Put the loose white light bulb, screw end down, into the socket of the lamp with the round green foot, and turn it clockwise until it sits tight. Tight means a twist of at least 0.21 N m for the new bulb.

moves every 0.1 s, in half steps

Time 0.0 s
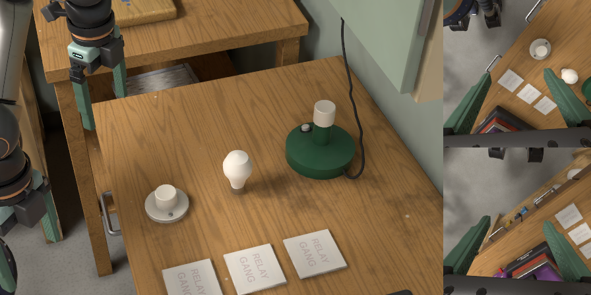C544 R435686386500600500547500588080e373643354 L451684459500600500548501588080e410651510

hold
L510506503501492498500
L523514508505478496500e514506503
L537522512507460492500e518506501
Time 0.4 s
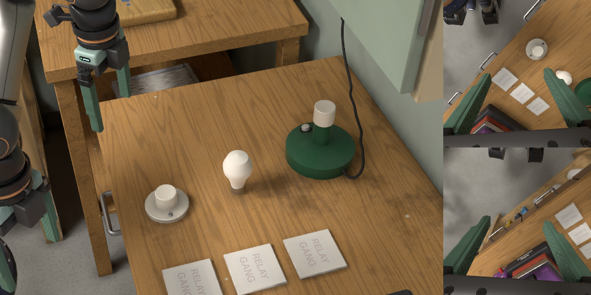C544 R435686386500600500547500588080e373643354 L454686460502600502537498593080e411652510

L548530516508442486500e518506501
L550534517510430483500e507498495
L548532516509426480500e505496491
L544530516507426476500e511502497
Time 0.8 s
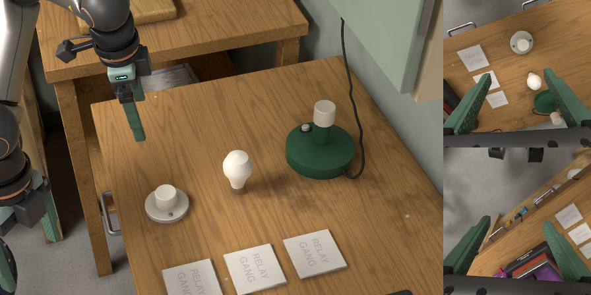C544 R435686386500600500547500588080e373643354 L465693463511599512485490598080e414652509

L540528515503428474500e513506501
L538526514501426473500e515506502
L534526512501426470500e513502498
L533524511497428469500e512504500
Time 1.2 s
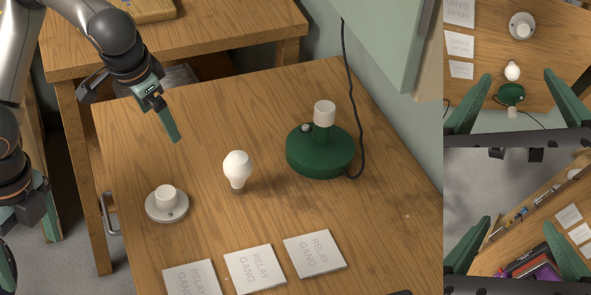C544 R435686386500600500547500588080e373643354 L473699466522595523435497576080e417653509

L530524512495430468500e513506501
L528524511495430465500e513504498
L528524511491430463500e513504498
L526522510489432462500e513504498
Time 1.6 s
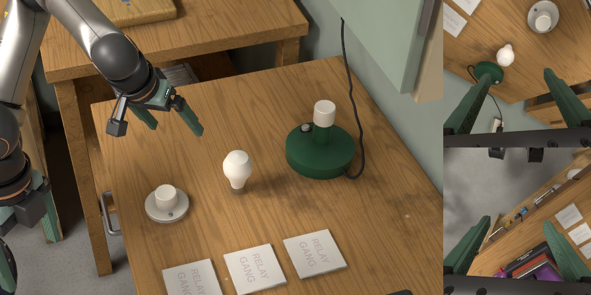C544 R435686386500600500547500588080e373643354 L479704469532589532408521532080e420654509

L525524509489434459500e521510500
L522524510487436458500e515506497
L524522511484436454500e514504496
L522522510483438453500e517504494
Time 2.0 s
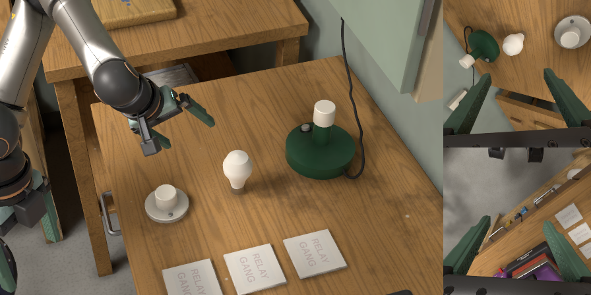C544 R435686386500600500547500588080e373643354 L484709471541581542416551485080e423655508

L520524509481440452500e518504492
L520524509479442451500e524512495
L520524509478444449500e523508492
L520524509477444448500e518500485
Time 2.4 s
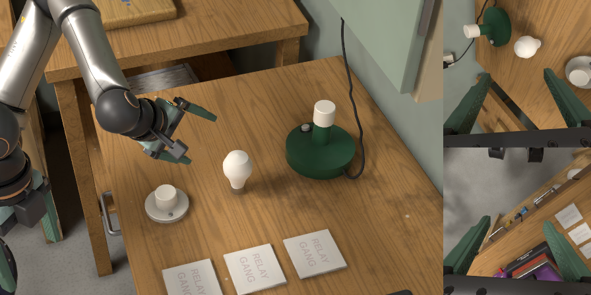C544 R435686386500600500547500588080e373643354 L489714473550571550454570446080e428656506

L518524508475446447500e519498483
L517526507473450446500e532516493
L516528509472454443500e533518494
L517530510471454442500e529512484
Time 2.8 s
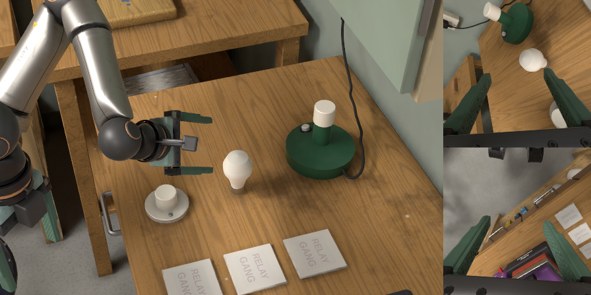C544 R435686386500600500547500588080e373643354 L493720475557559557508565424080e434658503

L516530509469456441500e529508477
L514532508468460438500e533512477
L514536508468462438500e537518475
L513538510469464441500
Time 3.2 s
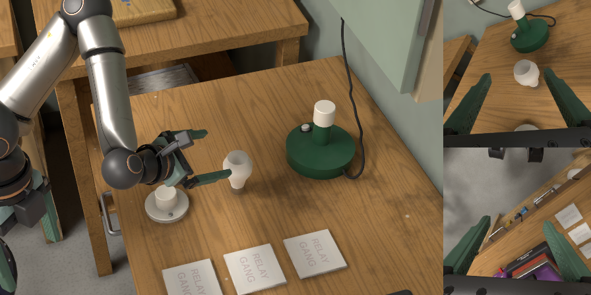C544 R435686386500600500547500588080e373643354 L496727477562546563554533423080e441661498

L511540509469470446500
L508534507474478456500
L506528506481484469500
L503516502488492480500
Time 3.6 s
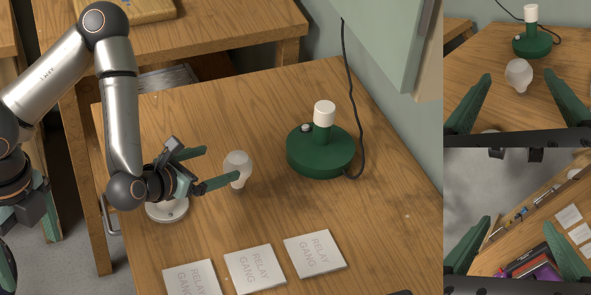C544 R435686386500600500547500588080e373643355 L498734479565538566571502429080e448667494

hold
hold
L502502501
L509510508
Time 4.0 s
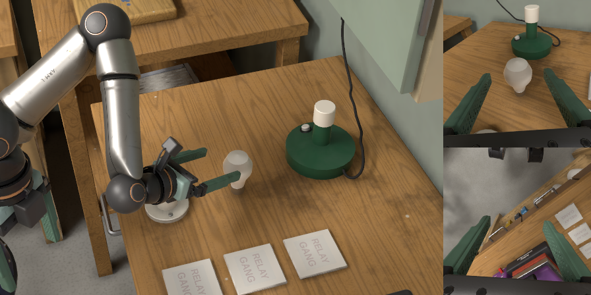C544 R435686386500600500547500588080e373643355 L498735479566537566571500429080e449667494

L518518517502498501500
L528528527
L537536537
L537536537
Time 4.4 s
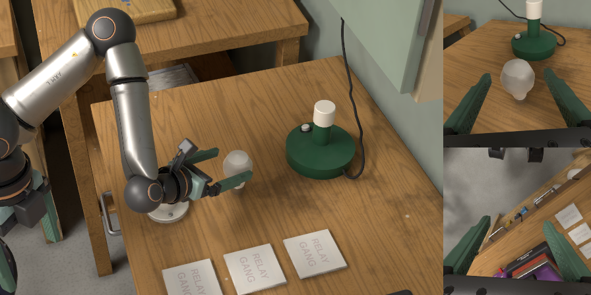C544 R435686386500600500547500588080e373643355 L505741485565537567572500430080e451671496

L531532531
L520522521
L511514513
L506506506
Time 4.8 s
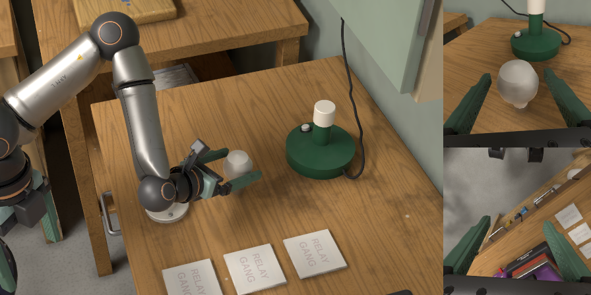C544 R435686386500600500547500588080e373643355 L509746490565537567572500430080e452674498

hold
L500500500
L500500500500500500496
hold
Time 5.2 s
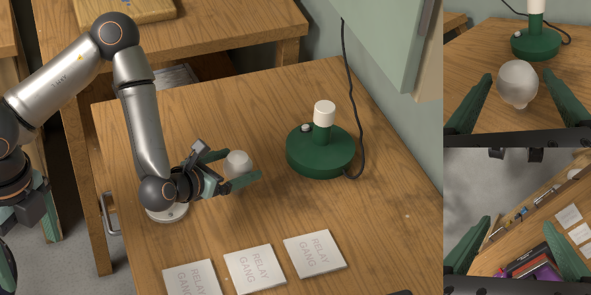C544 R435686386500600500547500588080e373643355 L509746490565537567572500430076e452674498

L500500500500500500496
L500500500500500500496
L500500500500500500496
L500500500500500500496
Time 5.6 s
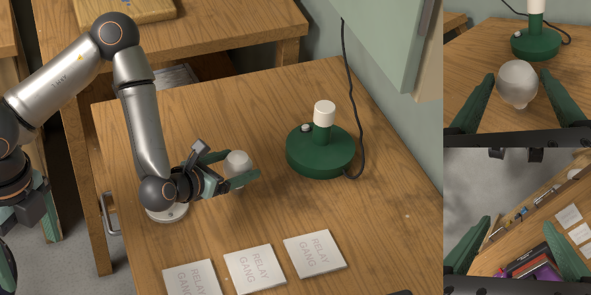C544 R435686386500600500547500588080e373643355 L509746490565537567572500430069e452674498

L500500500500500500496
L500500500500500500496
L500500500500500500496
L500500500500500500496
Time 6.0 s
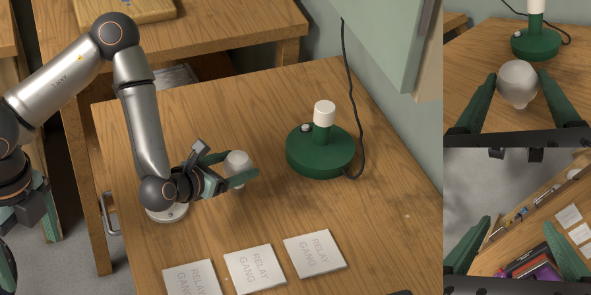C544 R435686386500600500547500588080e373643355 L509746490565537567572500430061e452674498

L500500500500500500496
hold
L500500500500500500496
L500500500500500500505
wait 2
L500486500
L502470501
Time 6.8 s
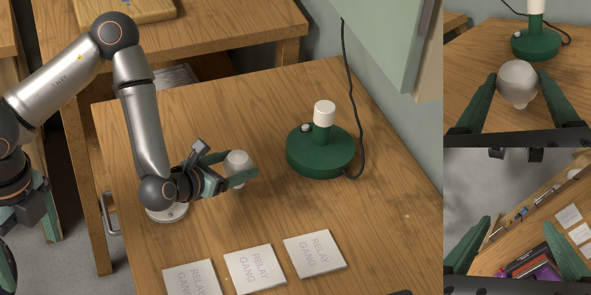C544 R435686386500600500547500588080e373643355 L509745490565537566572500430060e451674498

L505452503500498500500
L510434506500496500500
L523416516500492500500
L536406525500488500500
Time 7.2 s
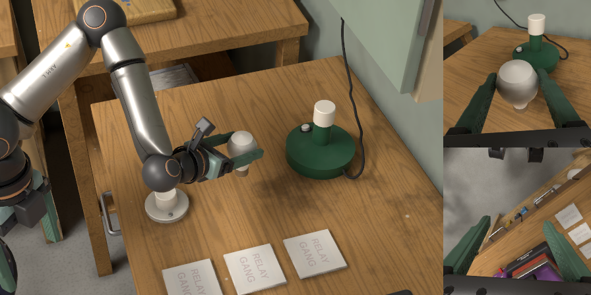C544 R435686386500600500547500588080e373643355 L512731491563538568574500432060e445669502

L550408533500484500500
L562416537501482498500
L574426544503480499500
L582440551503480499500
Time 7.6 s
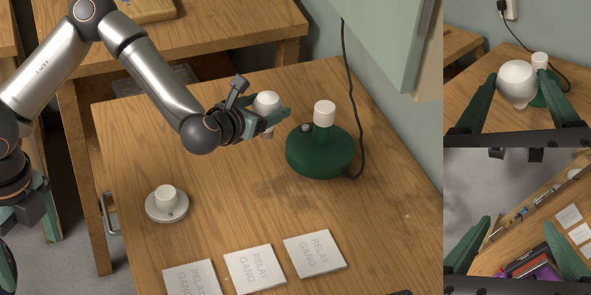C544 R435686386500600500547500588080e373643355 L524713499552538576582501443060e444665499

L590456553501482498500e540522465
L591470554501484498500e548538463
L587488554501488498500
L577500546501490498500
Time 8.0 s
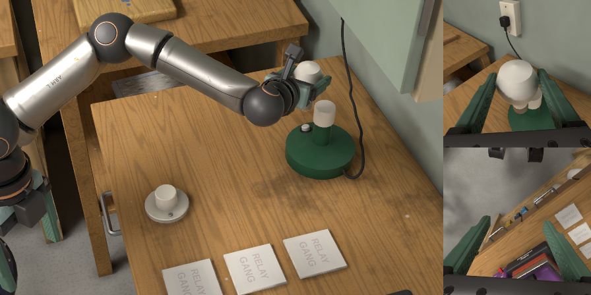C544 R435686386500600500547500588080e373643354 L544706511542538582589500454060e454672490

L558504531
L539508520503498499500
L519506511
hold
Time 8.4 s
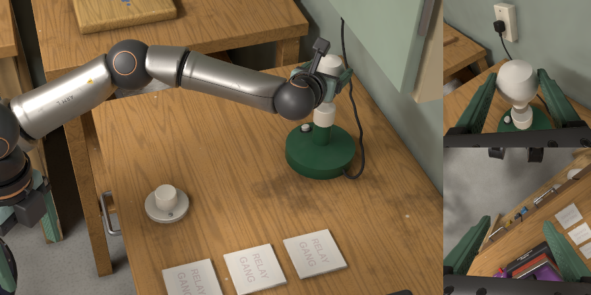C544 R435686386500600500547500588080e373643354 L553707516540537584590500457060e460679483

hold
hold
L498508499
L497516498
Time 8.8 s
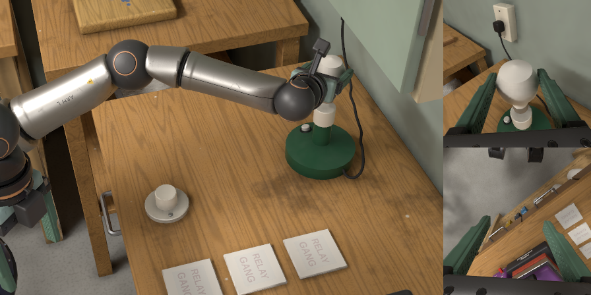C544 R435686386500600500547500588080e373643354 L553708516540537584590500457060e460679483

L498514499
L500510500
L500508500
L500510500
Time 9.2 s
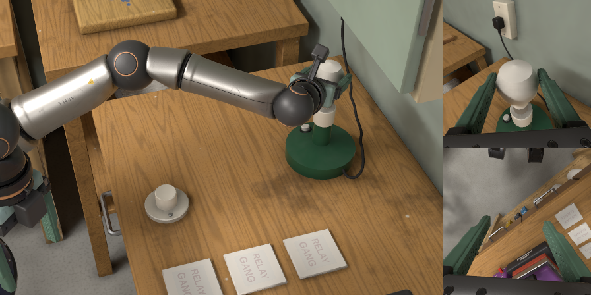C544 R435686386500600500547500588080e373643354 L553710516540537584590500457060e460679483

L500508500
L500508500499502502500
L503508499499514502500
L503508499499530502500
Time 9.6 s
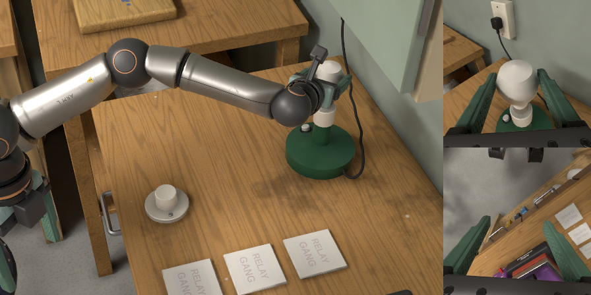C544 R435686386500600500547500588080e373643354 L553710516543537582588500453060e459678486

L505508498499550502500
L508510498498566503500e428496627
L506510497498576503500
L505512496500576504500
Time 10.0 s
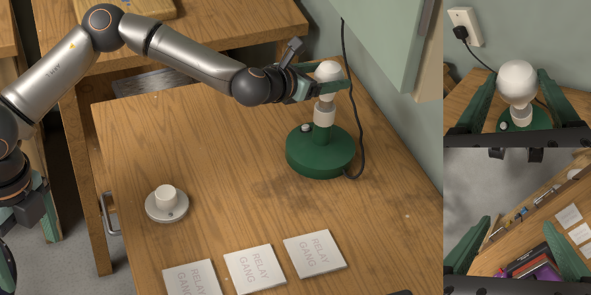C544 R435686386500600500547500588080e373643354 L554710515576537554558500419060e444677511

L503512495500564504500
L502512497501552503500e454582568
L500514496501548503500e465576549
L501514494501546503500e472542530
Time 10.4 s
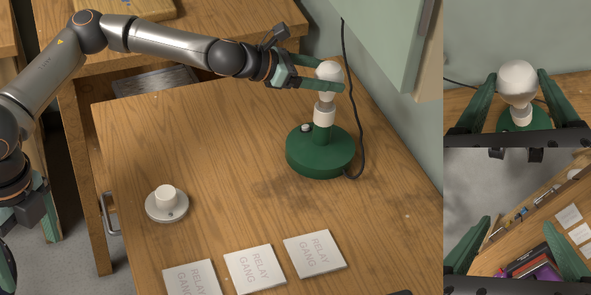C544 R435686386500600500547500588080e373643354 L555710513592537516518500402060e433692527

L498514495501540503500e477514517
L497516496501538503500e484512512
L499516497501536503500e491520508
L498516499503536504500
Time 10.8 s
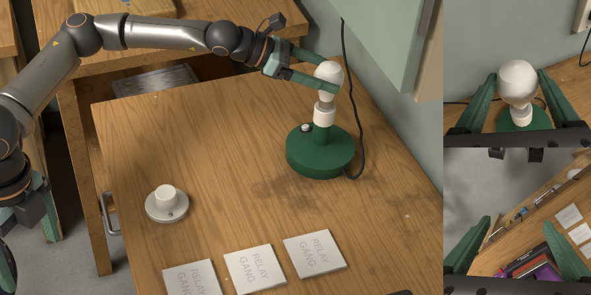C544 R435686386500600500547500588080e373643354 L555710511593536489488499401060e430696530

L498516499503538504500
L498516499503542504500
L497516501501542503500
L497516501501538503500
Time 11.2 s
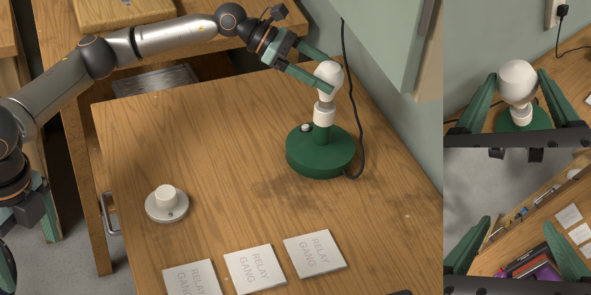C544 R435686386500600500547499588080e373643354 L555710510585536462459499409060e436710527

L498516499503528504500
L500514500503514504500
L499512502501504503519
hold
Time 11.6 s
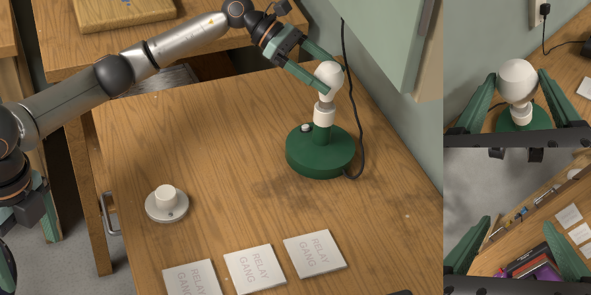C544 R435686386500600500547500588080e373643354 L554711510579537451448500415066e443715521

hold
hold
hold
hold
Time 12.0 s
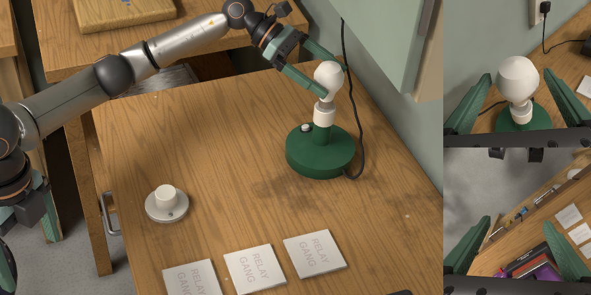C544 R435686386500600500547500588080e373643355 L554711510579537451448500415079e443715522

L502496505502480501500e464476530
L502494508502462501500
L501498503501456503500
L503500502501454503500
